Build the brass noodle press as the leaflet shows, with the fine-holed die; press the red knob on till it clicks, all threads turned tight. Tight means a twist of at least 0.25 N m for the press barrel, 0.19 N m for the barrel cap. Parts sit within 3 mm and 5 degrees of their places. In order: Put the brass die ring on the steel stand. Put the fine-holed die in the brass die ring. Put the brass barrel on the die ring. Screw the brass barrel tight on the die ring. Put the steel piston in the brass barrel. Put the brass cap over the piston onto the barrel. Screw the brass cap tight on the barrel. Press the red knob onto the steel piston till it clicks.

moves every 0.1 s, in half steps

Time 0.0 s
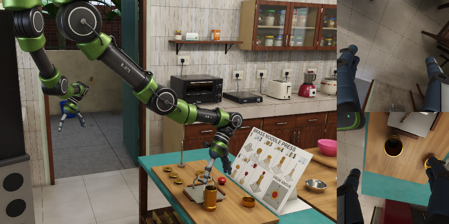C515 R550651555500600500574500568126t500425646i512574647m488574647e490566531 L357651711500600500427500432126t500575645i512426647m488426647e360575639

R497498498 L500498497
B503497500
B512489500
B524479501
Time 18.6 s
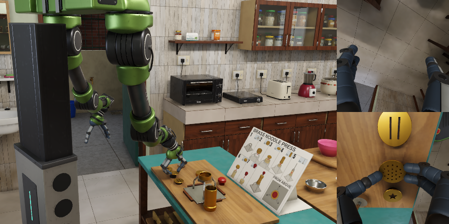C515 R509688636500600500411500454036t500473629i512526630m488526631e477600548 L394669712500600500427500432126t500575645i512426647m488426647e398593640

R529408461500496500500
R545400439500494500500
R562408419500494500500
R573420405500492500500
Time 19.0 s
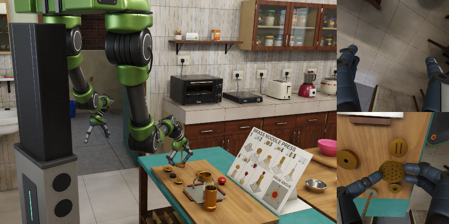C515 R517670625500600500413500451036t500473629i512526630m488526631e477606535 L394669712500600500427500432126t500575645i512426647m488426647e398593640

R581434398500492500500
R584444393500492500500
R587456390498492499500
R589468387498492499500
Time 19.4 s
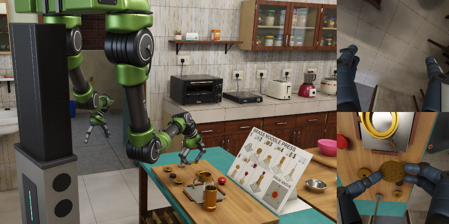C515 R532661607500600500415500447036t500473629i512526630m488526631e477610522 L394669712500600500427500432126t500575645i512426647m488426647e398593640

R582482396498492499500
R566498415500494500500
R546506442500494500500
R525512466
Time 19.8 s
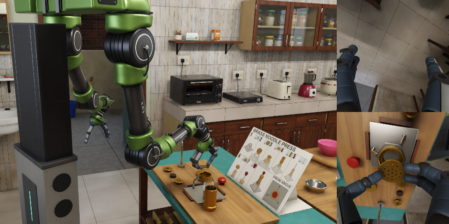C515 R542660595499600500417500444036t500473629i512526630m488526631e477612515 L394668712500600500427500432126t500575645i512426647m488426647e398593640

R512508484
hold
hold
R500500497
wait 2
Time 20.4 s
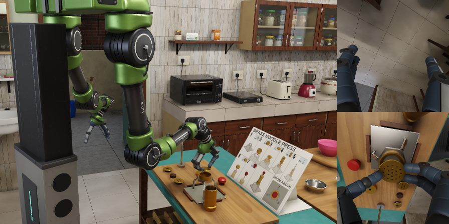C515 R543662593500600500418500443036t500473629i512526630m488526631e477612514 L394669712500600500427500432126t500575645i512426647m488426647e398593640

R500506497502500497500
R500514497505500494500
R500522497505500494500
R500524497505500494500
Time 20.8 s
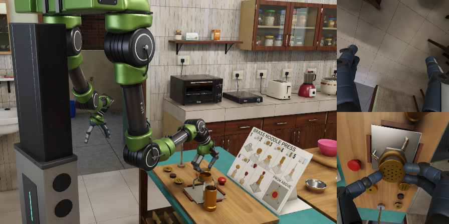C515 R543664593502600502418503443036t500473629i512526630m488526631e476612513 L394669712500600500427500432126t500575645i512426647m488426647e398593640

R501520498
R501514498
R500508497
hold
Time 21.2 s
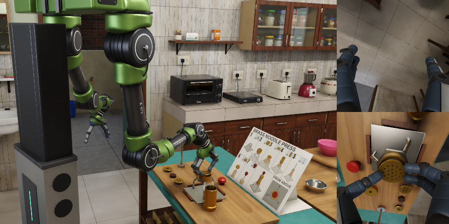C515 R544667593504600503418505443036t500473629i512526630m488526631e475612512 L394669712500600500427500432126t500575645i512426647m488426647e398593640

R500500497
hold
hold
Rt500501502i500500502m500499502
Rt500490511i500510510m500509510
